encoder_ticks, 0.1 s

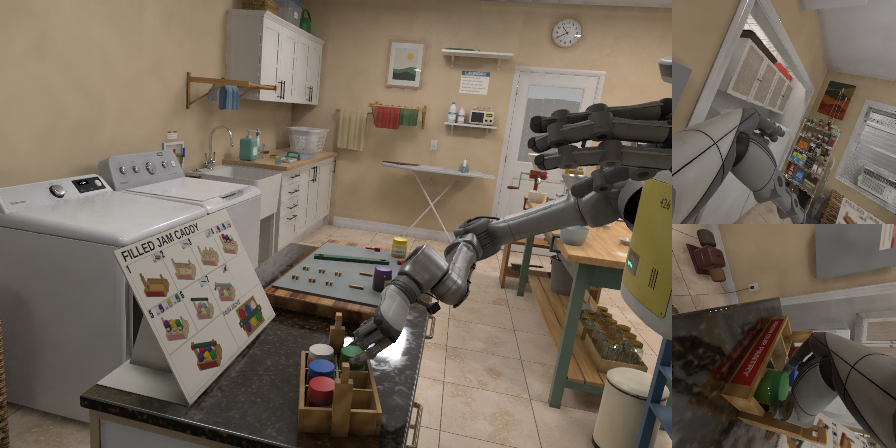R joints 53 33 -74 108 25 -39 -16, 628 77 993, 69 13 -72, -18 98 0, 25, tips 14 23 134, 17 80 135, 7 48 68, -11 46 60. L joints -6 59 75 136 -110 78 -104, 391 470 1434, 86 -37 -34, -49 -78 -40, 104, tips 9 10 133, 25 -112 135, 6 -113 135, -11 -113 131. Torso joints 841. Base. Camera 498 975 1465, 20 -95 -23, -97 -23 9
2655,2425,1206,3275,2335,1602,1871,25,14,23,134,17,80,135,7,48,68,-11,46,60,1975,2714,2906,3593,800,2935,868,104,9,10,133,25,-112,135,6,-113,135,-11,-113,131,841,0,0,2048

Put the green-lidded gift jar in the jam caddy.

2651,2424,1206,3274,2327,1603,1870,10,16,56,122,22,41,120,7,49,68,-11,45,61,1975,2714,2906,3594,800,2935,868,104,9,10,133,25,-112,135,6,-113,135,-11,-113,131,841,0,0,2048
